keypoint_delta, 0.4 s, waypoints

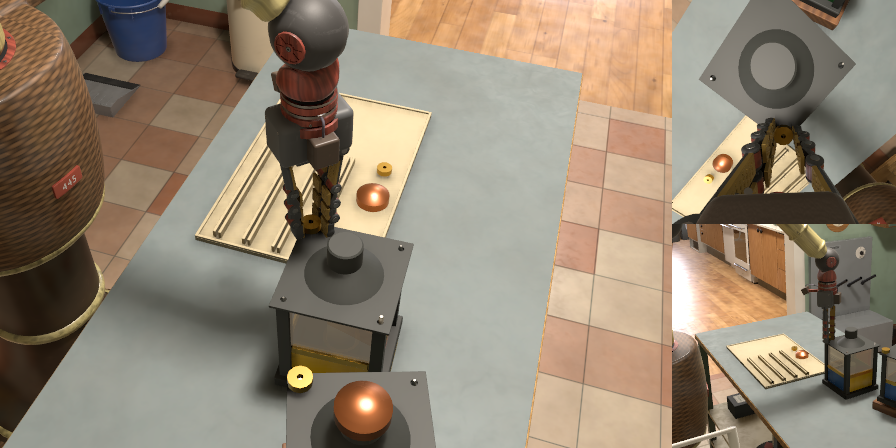R -19 685 662, 0 100 -1, -89 0 -45, 23. Base. Camera 881, 2 72 69, 100 -2 0

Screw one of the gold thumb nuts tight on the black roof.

R500502500481499473522499528 B501500500
